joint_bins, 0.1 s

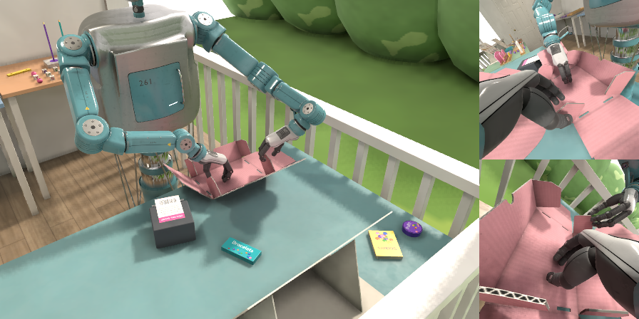R joints 62 17 -95 90 48 -37 12, 401 72 778, 2 5 -100, 31 95 5, 27, tips 15 26 124, 21 68 126, 4 67 125. L joints 57 27 -37 48 87 -103 -78, 478 242 855, -36 -5 -93, 6 100 -7, 33, tips 15 -23 124, 21 -70 126, 4 -71 125. Torso joints 318. Base. Camera 1408 -536 1628, -69 48 -55, 58 81 -2

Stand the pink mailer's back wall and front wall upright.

128 128 128 128 128 128 128 68 128 128 128 128 128 128 128 128 128 123 128 128 128 127 132 125 86 128 128 128 128 128 128 128 128 128 128 128 128 128
